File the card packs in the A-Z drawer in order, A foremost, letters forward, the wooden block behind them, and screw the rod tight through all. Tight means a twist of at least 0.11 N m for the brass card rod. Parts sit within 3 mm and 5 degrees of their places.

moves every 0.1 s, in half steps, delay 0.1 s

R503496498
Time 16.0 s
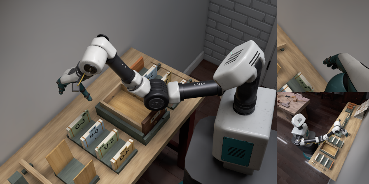C551 R433734441500600500407500536096t515488623i521606624m504606625r487607622l472604602e508745446

R503492498
R503480498e503482501
R502464496e506462501
R504446495501500502500e508446502
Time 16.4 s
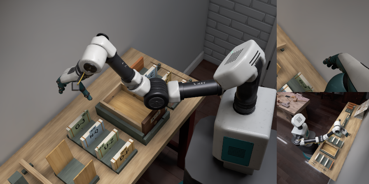C551 R433731442500600500407500536096t515488623i521606624m504606625r487607622l472604602e508744446

R505440497e508438504
R502442499e508438504
R500446500e508440504
R499454498e507448503
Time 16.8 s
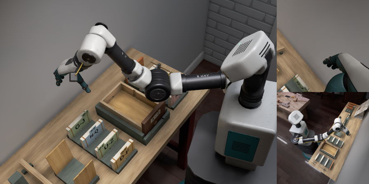C551 R434719441500600500407500536096t515488623i521606624m504606625r487607622l472604602e510729447

R501458497e506454501
R501460497e506456501
R502458499e506456501
R502456499e506454501
